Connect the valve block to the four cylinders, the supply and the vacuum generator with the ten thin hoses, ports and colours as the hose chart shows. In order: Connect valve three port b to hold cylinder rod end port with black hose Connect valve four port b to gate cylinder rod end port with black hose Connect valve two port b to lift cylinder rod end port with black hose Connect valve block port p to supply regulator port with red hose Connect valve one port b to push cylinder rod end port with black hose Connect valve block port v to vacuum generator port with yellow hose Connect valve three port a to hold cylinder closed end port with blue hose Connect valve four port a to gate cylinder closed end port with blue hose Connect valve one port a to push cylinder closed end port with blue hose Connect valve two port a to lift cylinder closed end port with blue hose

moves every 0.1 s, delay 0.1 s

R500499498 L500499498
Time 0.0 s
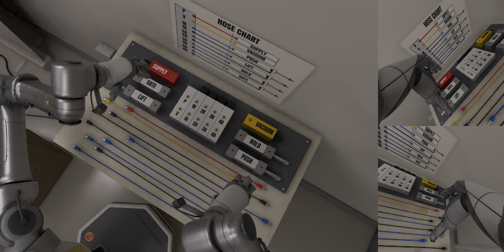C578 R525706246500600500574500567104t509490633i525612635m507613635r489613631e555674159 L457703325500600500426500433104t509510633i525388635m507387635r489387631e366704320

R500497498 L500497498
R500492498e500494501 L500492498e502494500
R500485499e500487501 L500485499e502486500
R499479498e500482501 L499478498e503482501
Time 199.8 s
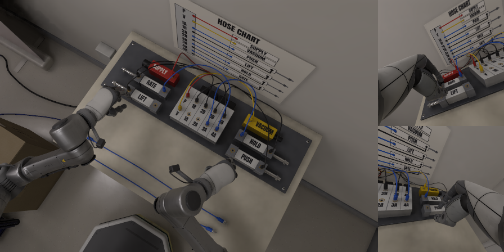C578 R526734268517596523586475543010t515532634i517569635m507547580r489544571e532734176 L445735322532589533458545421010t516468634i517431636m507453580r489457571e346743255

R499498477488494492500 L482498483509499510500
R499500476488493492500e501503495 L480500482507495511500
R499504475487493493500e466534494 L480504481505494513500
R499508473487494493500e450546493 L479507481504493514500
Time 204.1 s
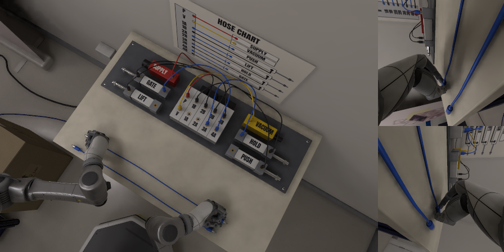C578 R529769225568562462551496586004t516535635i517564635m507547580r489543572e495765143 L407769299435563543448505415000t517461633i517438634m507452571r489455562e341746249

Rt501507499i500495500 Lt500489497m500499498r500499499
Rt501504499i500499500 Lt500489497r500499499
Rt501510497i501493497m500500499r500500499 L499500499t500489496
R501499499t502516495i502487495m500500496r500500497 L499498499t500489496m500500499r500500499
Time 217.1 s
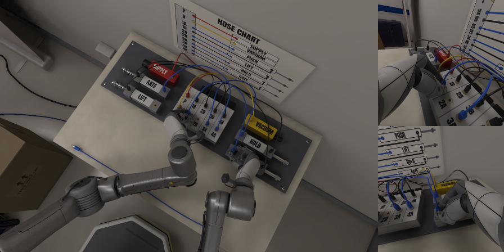C578 R541756284463575556583499556000t517539634i518560635m507548568r489546561e509754166 L500754318544574551575501434000t517461634i518439635m507451568r489454561e418738245

R500505500t504535484 L499506501t504466484
R500501500t504535484 L499502501t504466484i506533482
R500498500t504535484 L499499501t504466484
R499496500t504535483 L499497501t504466484
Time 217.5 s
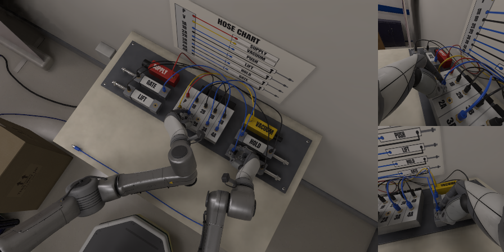C578 R541756284463575555583500556000t516538634i518560635m507548568r489546561e509754166 L500754318544574551575500434000t517461634i518439635m507451568r489454561e418738245

R499496499t504536483 Lt504466483
Rt504536483 Lt504465483
Rt504536483 Lt504465483
Rt504536483 Lt504466484
Rt504531487i506471485 Lt503470487i505529486
R499498499t501513496i502487495 Lt501487496i502513496
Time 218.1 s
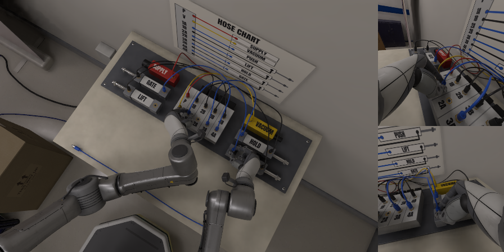C578 R541756284463575555583500556000t516538634i518560635m507548568r489546561e509754166 L500754319544575550575500434000t517461634i518439635m507451568r489454561e418738245

R499499499t500499500i501500500 L498500500t500501500i500499500
R499500499i500501500
hold
Rt500500499i500500499 Lt500500499i500500499
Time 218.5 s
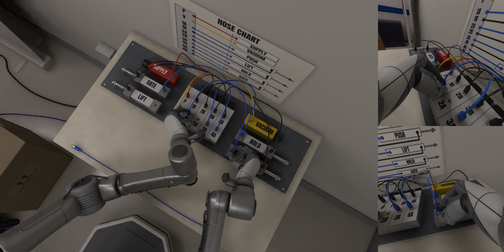C578 R541756284463575555583499556003t516536635i518562635m507548568r489546561e509754166 L500754319544574550575500434003t516464634i518437636m507451568r489454561e418738245

Rt500499500i500501500 L498499499t500501500i500498500
R503493495t499495500i499506500m500500502r500499502 L495493495t499504500i499494500m500500502r500501502
R507484488t499495500i499507500m500497504r500499505 L490484489t499504500i499494500m500501505r500501505e495501503
R503476481498500497500t500497500i499504500m499499508r500497507 L480477482499501502500i499496500m500503506r500503507
R496472476495500494500t500500499m499500505r500498507 L470475478498504504500t500501500m500501507r500502507
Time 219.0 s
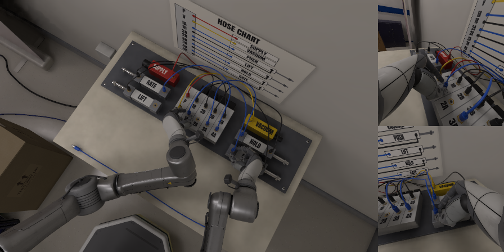C578 R543752281464576555583499556010t515531634i517568635m507546571r489545564e511754164 L497750316544575550575501434010t516468634i517432635m507452571r489455564e414740246

R492475477491500490500t500501500m500500503r500499505 L467478481498506507500r500501505
R490479482488500487500t500501500m500500502r500500503 L470483487497507510500t500499500m500499505r500500503
R490484486487501486500m500500502 L474487492496508511500m500500502r500500502e484500512
R490487487487501486500m500500502r500500501 L476489494496509511500m500500502
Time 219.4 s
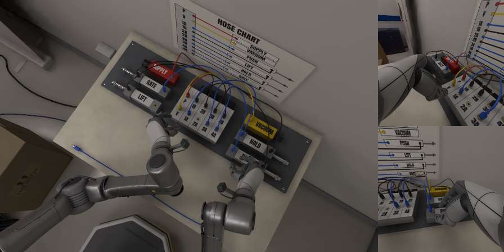C578 R541743272475585546583494555010t515532634i516569635m507546576r489543570e515752164 L485742308540580545569505428010t515468634i517431635m507453577r489457570e407743247

R490488488487501486500m500500502e513488510 L477490495497509512500m500500502
R489489488487502486500m500500502 L478491496498509512500
R489491489487502486500m500500502 L478492496498509512500
R489492489486502486500m500501502 L478493497497509512500e490501505
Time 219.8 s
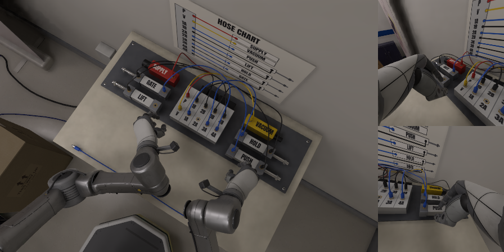C578 R538739266496595529583487555009t516532634i516569635m507546578r489543571e519748167 L475738306531588536557513419009t516468634i517431635m507453580r489457571e400743252

R489493489486503486500 L479493498498508512500e497506495
R490493489487503486500 L479494497499508512500e500509488
R490494488487503486500 L477495496499509513500e499510487
R489495488487504487500e485500517 L476495496499510513500e497509489
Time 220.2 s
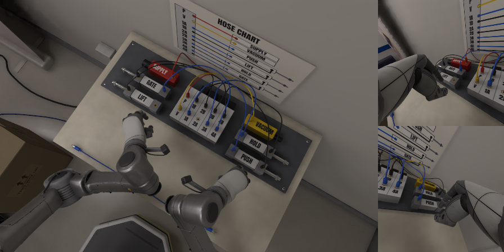C578 R535736261517598510581480555010t516532634i516569635m507547580r489543571e521744173 L465736305519594530542520412009t516468634i517431635m507453580r489457571e397745251

R488496487487504488500e455515520 L475496496499509513500e496508490
R487497486487504488500e446519517 L474497495499509513500e495508491
R487499484488504490500e455515510 L472498494499509513500e493509490
R489500482490503492500e464512504 L471498492499509513500e491510489
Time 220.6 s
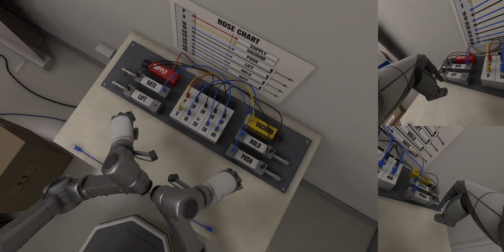C578 R531734254535593491580475554010t516532634i516569635m507547580r489543571e507748180 L453734303504596526524525406009t516468634i517431635m507453580r489457571e395749246

R490502480491502493500e473511498 L470500491499510513500e488510489
R490504479491500494500e481510493 L469503490499510514500e484510489
R490506479492497495500e488510488 L469506490499509514500e480509491
R490508479492496496500e493511484 L469508490499509513500e475509494
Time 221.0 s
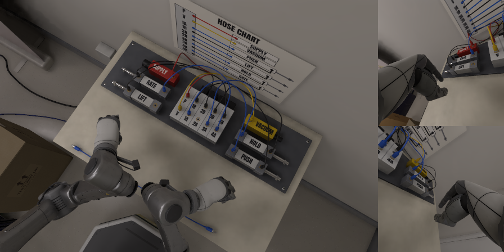C578 R527735245544587478579474556010t516532634i516569635m507547580r489543571e495754178 L439735300489596525504526404009t516468634i517431635m507453580r489457571e389754241

R490511479493494496500 L469511490498510513500e471509493
R490514479493493497500 L469513490498510513500e474511484
R490515478493491498500 L469515489499510513500e478514474
R491516477493490499500 L469516488500510513500e475514473
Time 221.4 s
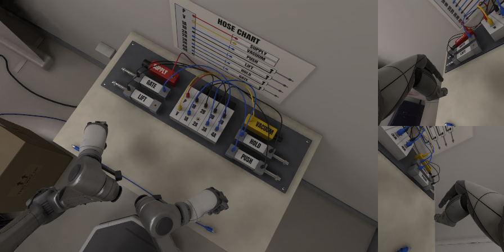C578 R523740236551582473572476565010t516532634i516569635m507547580r489543571e493759169 L425740296474593526485523404009t516468634i517431635m507453580r489457571e377759236

R491518477494489499500 L469518488500510513500e471512472
R491519478494488499500 L469520489500510513500e472511466
R490521478494488500500 L469521490500511513500e471510463
R491521478495488501500 L469522490501511513500e462505470
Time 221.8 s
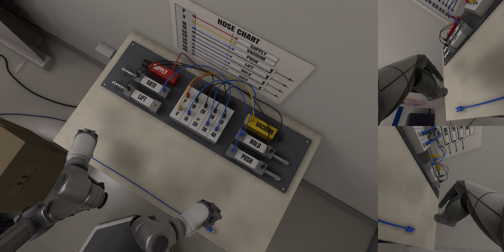C578 R519747227558578475558482579010t516532634i516569635m507547580r489543571e494763154 L411748291461586531465518408009t516468634i517431635m507453580r489457571e365764222

R493518481496489502500 L473520490501509512500
R494515485496491502500e495504472 L479516492501507509500
R496509491498495501500e492503483 L488509495500504505500
Re496501494 L495503498500502502500
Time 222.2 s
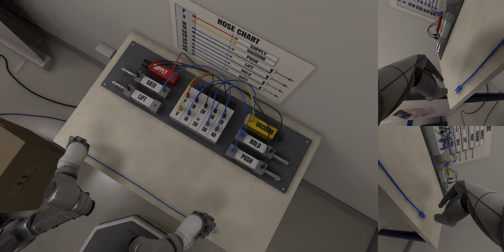C578 R516756219560577480545489589010t516532634i516569635m507547580r489543571e494766138 L398756288451578539450512414009t516468634i517431635m507453580r489457571e348765211

hold
R501500500
hold
hold
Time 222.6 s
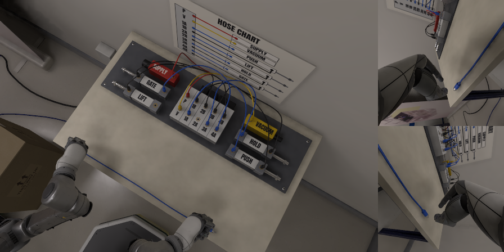C578 R516757218560577480544489589010t516532634i516569635m507547580r489543571e493766137 L397757288451577540448511415009t516468634i517431635m507453580r489457571e346765210

R500499498 L501499498
R501500498
hold
hold
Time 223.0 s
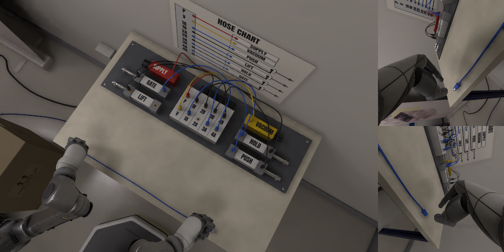C578 R516757218560577480544489589010t516532634i516569635m507547580r489543571e493766136 L398757287451577540448511415009t516468634i517431635m507453580r489457571e346765210

hold
R502504498496500498500t500503500i500498500 L498504501500500504500t500498500i500502500
R505509497493500495500t500504499i500497499e495502499 L496510502500499508500
R505515497492501493500t501508498i501493498m500500497r500500497e488503495 L496517503502499511500t500494499i500506499m500500498r500500498
R503520498492501491500t500499500i500501500m499500500r500500501e492502493 L497521502504500511500t500499500i500502500m499500500r501500500
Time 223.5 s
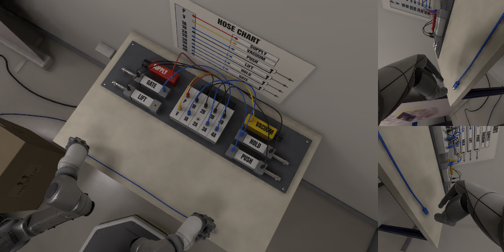C578 R517759218563574476543492590007t516534634i517567635m507547580r489543571e492767136 L397759288446574539448507415007t516466634i517432635m507453580r489457571e346765211

R500520499494500492500t500502500i500499500r500501500e499501493 L499520500504500509500t500498499i500502499r501500500
R499518499497500494500t500505499i501496499m500500498r500501498 L500517499503500506500t500502501i500499501r500500501
R500514499499500497500t500508498i501493498r500500497 L501514499502500503500t500499500i500502500
R500511499t499497501i499503501m500500501r500499501 L500511498t500494499i501506499m500500497r499500498
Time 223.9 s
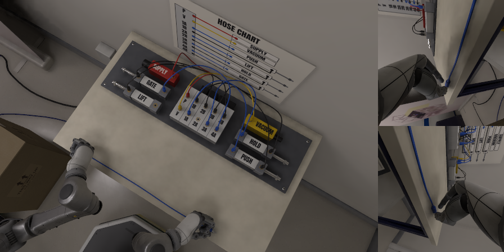C578 R518768217571563469544496590000t517540633i518562634m507547578r489544569e490767133 L396768289436563543448505415004t516464634i517434635m506453580r490457571e343764209

R500507499500500500500t499497501i499504501 Lt500501500i500499500m500500501r500500501
Rt500502500i501498500m500500501r500500501 L500504499r500500501
R501503499t500506498i501493498m500500496r500500497 Li499496501
Rt500506498 Lt499503501i499498500
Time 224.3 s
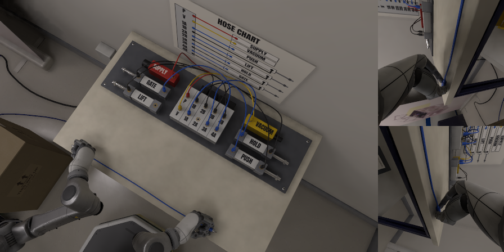C578 R518769217572562469544495590001t517539633i517565635m507547579r489543571e490767132 L395769289435563543448505415003t516463634i517435635m506453580r489457571e343764209

Rt500505499i500496499m500500497r500500497 Li499500500
R501502499t500508498i501493498m500500497r500500497 L500503499t500499501i500504500
R501501499t501514496i502488496m500500497r500500497 L500502499t501497500i501505500
Rt501514495i502487495m500500497r500501497 L500501499t501496500i501506500
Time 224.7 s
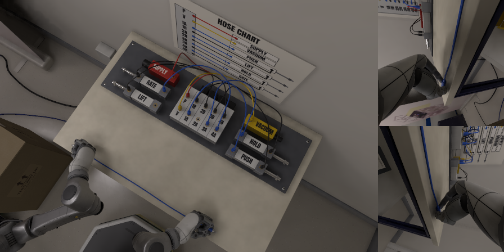C578 R518769217571562468544496590000t517539633i517563634m507547574r489543566e490767133 L396769289435563543448505415003t516464634i517435636m506453581r489457572e343764209

Rt501515495m500500497r500501497 Lt501495500i500502500
Rt501514495m500500497r500501497 Lt501494498i501506498m500500499r500500499
Rt501514495m500500497 Lt501488496i502512495m500500497r500500497
R501500499t501514495m500501497r500501498 L500501500t502482493i503517493m500500496
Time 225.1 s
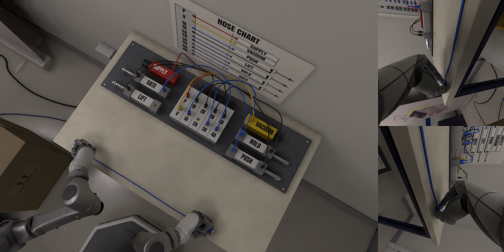C578 R518769217571563468544496590000t517540633i517563634m507548571r489544562e490767133 L396769289435563543448505415001t516463635i517438636m506453581r489457571e343764209

R501498499t501514495 L500499500t502482494r500500497
R500494499t501515495r500502499 L500495499t502482494m500500497r500500497
R499490500t501512496i502490497 L501490498t502482494m500500497r500500497
R497485500t500507498i501495499 L502484497t501487496i501510497m500500497r500500497
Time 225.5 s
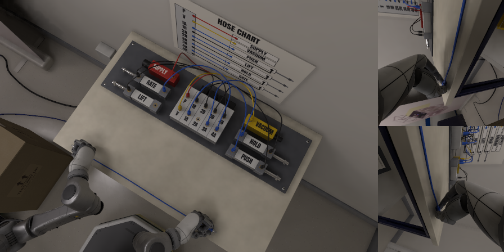C578 R518768217571563469544496590000t517540633i517563634m507549568r489546560e490767133 L396769289435563543448504415000t516462634i518440635m506453577r489456567e343764209

R495480501t500505499i500496499 L503480496t501492498i501505499m500500497r500499497
R496483501t500504499 L504483497t501492498i501506498m500500497r500499497
R498492500t500505499i501494499 L502492498t501492498m500500497r500499497
Rm500500501 Lt501492498m500500497r500499498
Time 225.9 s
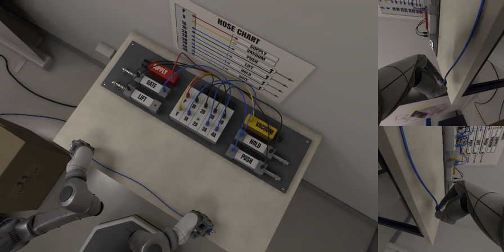C578 R517762218571563469543495590000t517540634i517564635m507549568r489547560e489767137 L397762288436563543448505415001t516462634i517438636m506453573r489456563e346765211

hold
Rt501507498i501493498r500499501 Lt501492498m500499498r500499499
R504497504 L506496503
R510492513501501500500e509497517 L516491511e517499519
